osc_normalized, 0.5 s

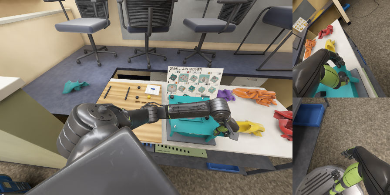R 140 -261 500, 16 70 -69, 54 -65 -53, 96, tips 15 -12 123, 21 106 124, 4 106 125, -13 107 122, -28 104 102. L 513 -19 916, 0 -1 -100, -76 65 -1, 34, tips 17 -22 125, 24 -71 125, 6 -71 125, -10 -40 66, -21 -39 60. Base. Head 50 47. Camera 71 58 1425, 44 53 -72, 77 -64 0

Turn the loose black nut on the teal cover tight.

[0.004, 0.005, 0.002, 0.000, 0.000, 0.000, -1.00, 0.000, 0.000, 0.000, 0.000, 0.000, 0.000, 0.000, 0.000, 0.000, 0.000, 0.000, 0.000, 0.000, 0.000, 0.000, -0.150, 0.005, -0.004, -0.007, 0.001, 0.099, 0.33, 0.000, 0.000, 0.000, 0.000, 0.000, 0.000, 0.000, 0.000, 0.000, 0.000, 0.000, 0.000, 0.000, 0.000, 0.000, 0.000, 0.000, 0.000, 0.000, 0.000]
